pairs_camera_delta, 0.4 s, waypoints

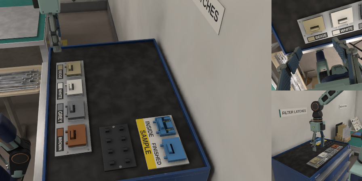R -276 -178 1032, -2 74 67, 18 66 -73, 85. Camera 716, 2 -74 -67

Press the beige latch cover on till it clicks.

position x=-7 y=-4 z=-6 rotation rx=+0.1 ry=-0.3 rz=+0.4 grip=+5
